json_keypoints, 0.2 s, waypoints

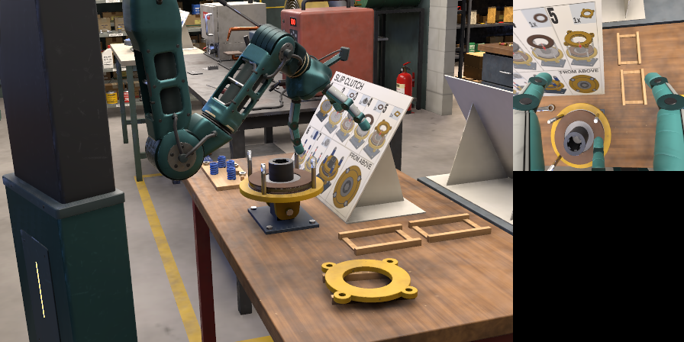R 450 -51 219, 47 -15 -87, -76 -58 -31, 148, tips 0 -84 152, 73 42 152, -73 42 152. Base. Camera -491 -984 529, 59 75 -29, 78 -63 -4
{"arm": {"points": [393.5, -32.6, 323.0, 513.2, -2.4, 244.2, 386.4, -99.7, 193.1], "thumb": [0.0, -84.5, 152.1], "index": [73.1, 42.2, 152.4], "middle": [-72.9, 42.1, 152.0]}, "base": [0.0, 0.0, 0.000]}

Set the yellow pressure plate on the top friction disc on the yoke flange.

{"arm": {"points": [392.6, -66.6, 323.7, 515.1, -36.4, 249.4, 402.2, -152.5, 205.5], "index": [72.5, 41.7, 152.3], "middle": [-73.2, 41.7, 152.0]}}
